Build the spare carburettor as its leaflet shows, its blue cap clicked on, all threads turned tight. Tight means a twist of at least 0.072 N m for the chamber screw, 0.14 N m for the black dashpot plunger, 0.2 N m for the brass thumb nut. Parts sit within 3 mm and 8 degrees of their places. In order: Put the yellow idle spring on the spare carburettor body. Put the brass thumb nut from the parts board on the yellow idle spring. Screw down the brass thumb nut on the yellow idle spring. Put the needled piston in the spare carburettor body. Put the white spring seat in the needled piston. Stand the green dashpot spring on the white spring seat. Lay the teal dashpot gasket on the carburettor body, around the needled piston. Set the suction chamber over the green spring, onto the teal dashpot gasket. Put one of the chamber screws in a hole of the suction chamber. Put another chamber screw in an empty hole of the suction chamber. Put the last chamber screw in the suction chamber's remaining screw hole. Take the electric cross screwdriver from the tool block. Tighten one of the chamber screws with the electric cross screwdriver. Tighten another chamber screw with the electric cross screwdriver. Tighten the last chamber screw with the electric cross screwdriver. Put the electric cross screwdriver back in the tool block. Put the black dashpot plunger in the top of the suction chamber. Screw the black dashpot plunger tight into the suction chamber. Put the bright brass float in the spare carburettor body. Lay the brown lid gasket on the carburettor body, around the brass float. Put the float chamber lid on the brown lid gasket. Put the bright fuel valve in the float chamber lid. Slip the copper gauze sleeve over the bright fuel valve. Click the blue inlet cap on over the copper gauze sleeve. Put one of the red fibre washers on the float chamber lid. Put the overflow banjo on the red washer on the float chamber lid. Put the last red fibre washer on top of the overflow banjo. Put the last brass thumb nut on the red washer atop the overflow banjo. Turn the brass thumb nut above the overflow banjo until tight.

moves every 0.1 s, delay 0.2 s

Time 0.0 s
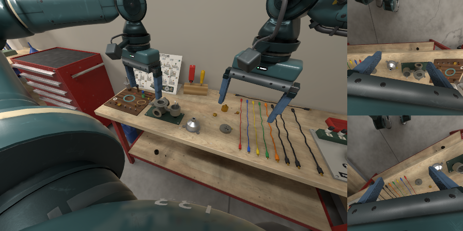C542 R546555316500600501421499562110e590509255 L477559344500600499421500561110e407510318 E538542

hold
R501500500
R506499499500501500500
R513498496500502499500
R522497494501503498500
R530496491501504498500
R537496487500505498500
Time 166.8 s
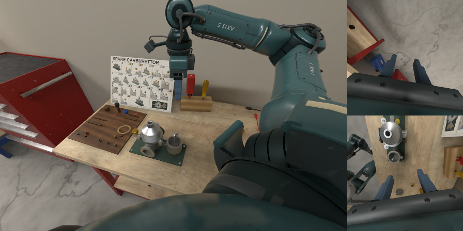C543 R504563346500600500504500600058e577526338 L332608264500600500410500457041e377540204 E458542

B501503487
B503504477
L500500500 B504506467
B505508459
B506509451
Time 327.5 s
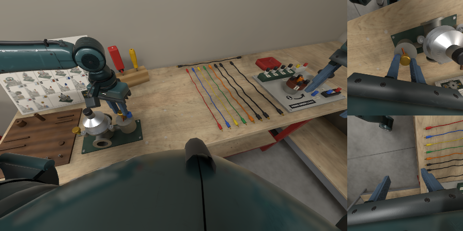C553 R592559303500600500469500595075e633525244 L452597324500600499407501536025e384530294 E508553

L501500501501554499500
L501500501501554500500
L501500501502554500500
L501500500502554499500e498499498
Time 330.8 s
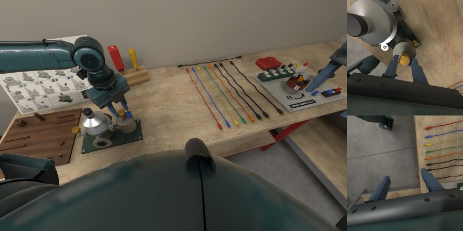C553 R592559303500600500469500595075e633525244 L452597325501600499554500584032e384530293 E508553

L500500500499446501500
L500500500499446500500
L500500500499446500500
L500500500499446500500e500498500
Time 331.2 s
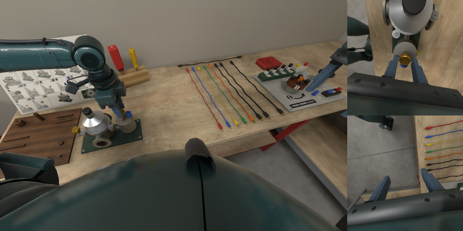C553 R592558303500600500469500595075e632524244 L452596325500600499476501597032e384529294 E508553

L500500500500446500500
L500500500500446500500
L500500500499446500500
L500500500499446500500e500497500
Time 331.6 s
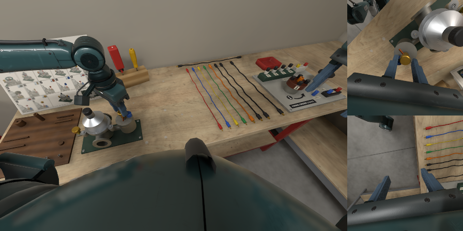C553 R592558303500600500469500595075e633524244 L452597325500600500413500549032e384530294 E508553

L500500500499446500500
L500500500499446500500
L500500500499446500500
L500500500499446500500e500498500
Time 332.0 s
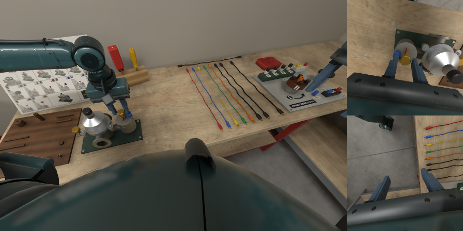C553 R592558303500600500469500595075e633524244 L452597325500600499404500471032e384529294 E508553

L500500500500447500500
L500500500500446500500
L500500500499446500500e500500500
L500500500499450500500
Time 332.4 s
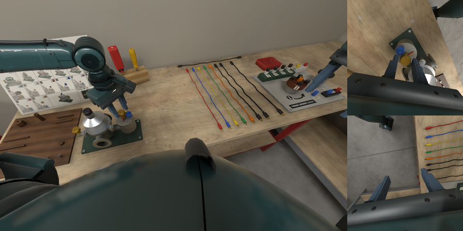C553 R592559303500600500469500595075e633525244 L452597325500600500455500411032e384529294 E508553

L500500500500469500500
L500500500500489500500
hold
L500500500500500500468
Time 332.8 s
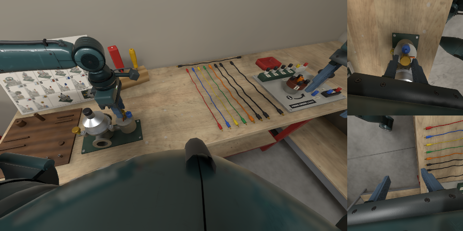C553 R592559303500600500469500595075e633525244 L452597325500600500512500401032e384530294 E508553

hold
hold
hold
L500500500500504500500
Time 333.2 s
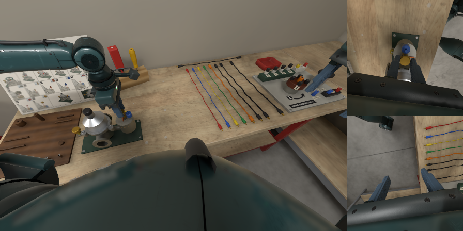C553 R592559303500600500469500595075e633525244 L452597324500600499512499401025e384530294 E508553

L500500500500523500500e500498500
L500500500501543500500
L500500500501552500500
L500500501501553500500e500499500
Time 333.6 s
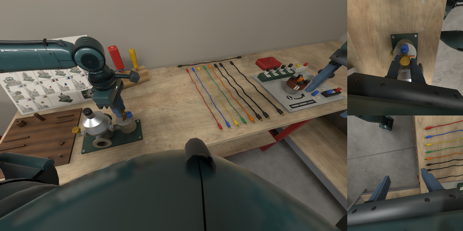C553 R592559303500600500469500595075e633525244 L452597324500600499489499401025e384529294 E508553

L500500501501554499500
L500500501501554499500
L500500501502554499500e500499499
L500500501502554499500
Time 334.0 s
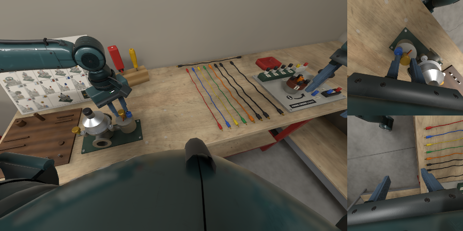C553 R592559303500600500469500595075e633525244 L452597324500600498420499439025e384529294 E508553

L500500501502554499500
L500500501501554500500
L500500501501554500500e500500500
L500500501501554500500
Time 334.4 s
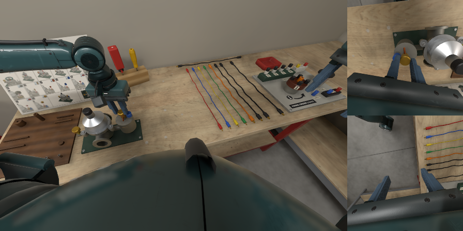C553 R592558303500600500469500595075e633524244 L452597324500600499401500516025e384530294 E508553

L500500501501554500500
L501500501501554500500e499499500
L501500501501554499500
L501500501501554499500
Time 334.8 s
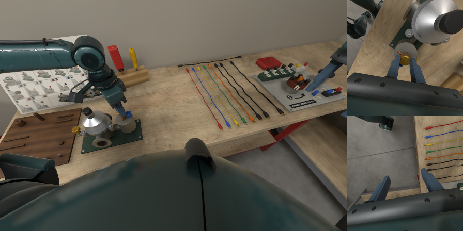C553 R592558303500600500469500595075e633524244 L452597324500600499444501583025e384530294 E508553

L501500500502554500500e499498499
L501500500502554500500
L501500500501554500500
L501500500501554499500
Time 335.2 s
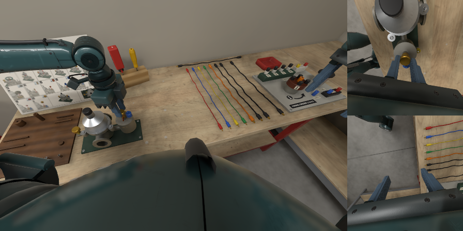C553 R592558303500600500469500595075e633524244 L452597324500600499521501598025e384530294 E508553

L501500500501554499500e499500499
L501500500501554499500
L501500500501554499500
L500500500501554499500e498500498
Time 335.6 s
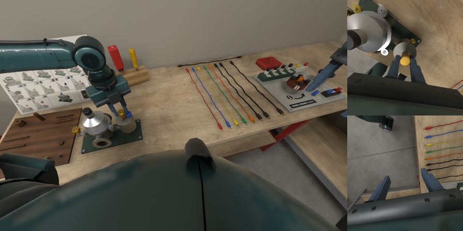C553 R592558303500600500469500595075e633524244 L452597324500600499585501552025e384530294 E508553

L500500500501554499500
L500500500501554499500
L500500500501554499500
L500500500501550499510e500499499
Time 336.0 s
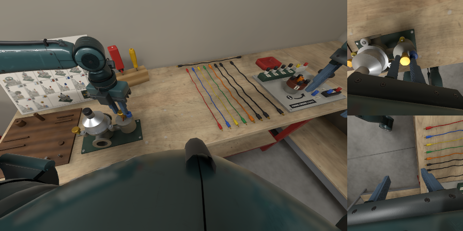C553 R592558303500600500469500595075e632524244 L452597325500600499596500473025e384530294 E508553

L500500500500531500507
L500500500500512500500
hold
hold
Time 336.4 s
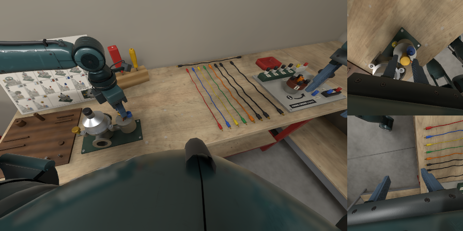C553 R592558303500600500469500595075e633524244 L452597325500600499566500425032e384530294 E508553

hold
L500500500499477500500
L500500500499454500500
L500500500499446500500e500498500
L500500500500445500500
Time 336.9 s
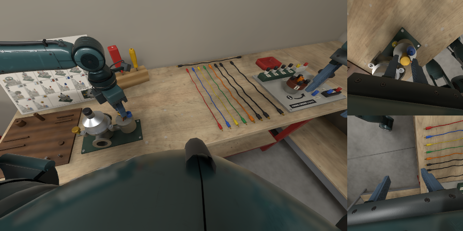C553 R592558303500600500469500595075e633524244 L452597325500600499575499434032e384531294 E508553

L501500500500445500500
L500500500499445500500
L500500500499445500500e500499500
L500500500499446500500
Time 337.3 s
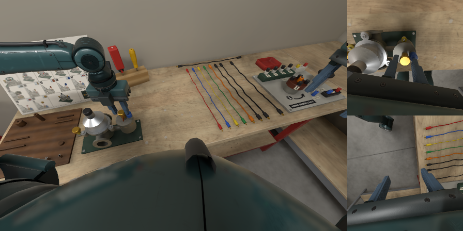C553 R592559303500600500469500595075e633525244 L452597325501600500600499509032e384531294 E508553

L500500500499446500500e502497501
L500500500499445500500
L500500500499445500500
L500500499499446500500
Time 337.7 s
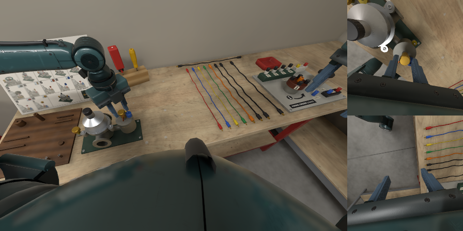C553 R592559303500600500469500595075e633525244 L452597325500600499561500579032e384530294 E508553

L500500500499446500500e500498500
L500500500499445500500
L500500500499445500500
L500500500499445500500e499499499
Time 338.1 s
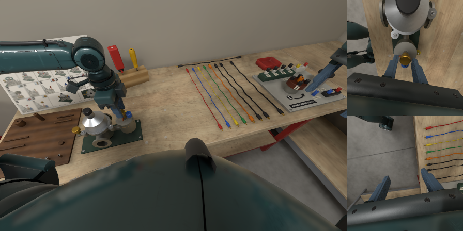C553 R592558303500600500469500595075e633524244 L452597324501600499483501599032e384530294 E508553

L500500500499445500500
L500500500499446500500
L500500500499446500500e500498500
L500500500499449500500
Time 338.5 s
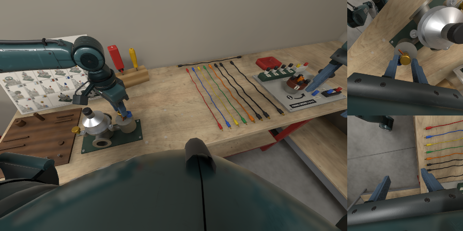C553 R592558303500600500469500595075e633524244 L452597324501600499416501554032e384530294 E508553

L500500500500468500500
L500500500500489500500
hold
L500500500500500500468
